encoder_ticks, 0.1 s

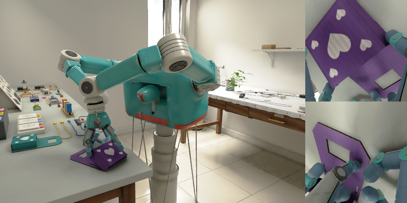R joints 104 35 -102 111 -125 46 142, 465 13 15, 43 37 -82, -86 45 -25, 5, tips 0 1 123, 19 0 91, 0 19 91, -19 0 91. L joints 112 35 -106 86 -67 72 76, 488 107 51, -2 12 -99, 98 20 0, 101, tips 0 58 123, 87 0 116, 0 -57 123, -83 0 118. Torso joints 328. Base. Camera 896 705 375, -73 -65 -22, -66 75 0
3229,2444,888,3316,622,2575,3660,5,0,1,123,19,0,91,0,19,91,-19,0,91,3325,2448,838,3031,1290,2871,2911,101,0,58,123,87,0,116,0,-57,123,-83,0,118,328,0,0,2048

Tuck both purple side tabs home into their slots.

3217,2434,879,3301,624,2570,3655,15,0,-9,128,20,0,91,0,19,92,-20,0,91,3297,2492,852,3073,1272,2794,2911,86,0,55,123,88,0,116,0,-54,123,-84,0,118,327,0,0,2048
